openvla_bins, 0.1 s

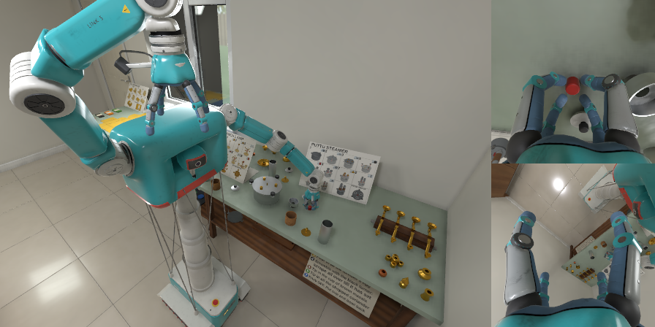R -138 -96 481, 0 83 55, 61 -44 66, 126, tips 0 -73 123, 72 0 123, 0 72 123, -72 0 123. L 381 252 1338, 1 84 55, -86 29 -42, 33, tips 0 24 122, 22 0 122, 0 -22 122, -23 0 122. Base. Camera 970, 0 -84 -55

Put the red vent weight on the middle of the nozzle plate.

128 128 128 128 128 128 255 128 128 128 128 128 128 128 128 128 128 128 128 128 129 129 128 128 128 81 128 128 128 128 128 128 128 128 128 128 128 128 128 128 128
